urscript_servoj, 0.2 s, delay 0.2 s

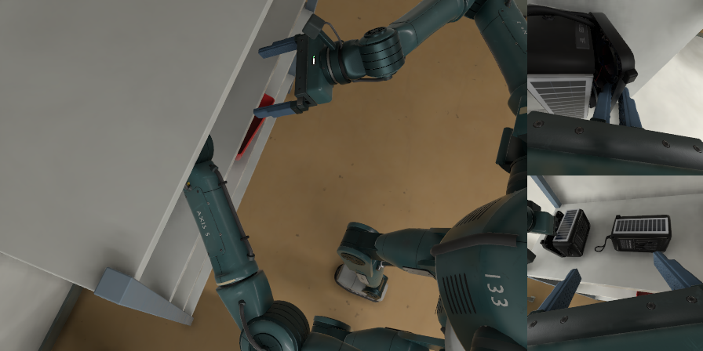R joints 73 59 -66 127 -132 66 53, 518 -177 1070, 77 25 -59, 30 -95 -1, 110. L joints 73 0 -58 54 21 -95 -140, 672 90 984, 49 34 -81, -12 94 32, 12. Torso joints 393. Camera 427 239 1805, 4 -33 -94, -93 -37 9
servoj([1.2821, 1.0363, -1.1540, 2.2125, -2.3025, 1.1549, 0.9171]) # right
rq_move(0) # right
servoj([1.2800, 0.0039, -1.0109, 0.9373, 0.3667, -1.6599, -2.4374]) # left
rq_move(226) # left
set_torso([0.393])

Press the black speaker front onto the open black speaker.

servoj([1.2827, 1.0352, -1.1540, 2.2115, -2.3019, 1.1553, 0.9165]) # right
servoj([1.2934, -0.0111, -1.0183, 0.9014, 0.3699, -1.6717, -2.4606]) # left
rq_move(255) # left
